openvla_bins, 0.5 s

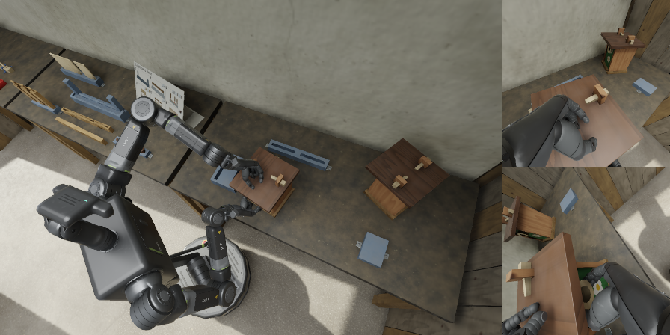R 20 120 1159, 47 -72 52, 64 68 36, 47, tips 15 21 124, 23 84 128, 6 82 125, -10 43 56, -22 42 51. L 22 64 1088, 35 83 43, -74 53 -42, 17, tips 15 -24 124, 16 -68 126, 6 -43 74, -10 -40 66, -21 -39 59. Base. Camera 1251, -13 -45 -89

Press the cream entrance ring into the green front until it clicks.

131 126 131 128 128 128 85 128 128 128 128 128 128 128 128 128 128 128 128 128 128 128 128 132 132 128 128 128 46 128 128 128 127 127 128 128 128 128 128 128 128 128 128 128 128 128 128
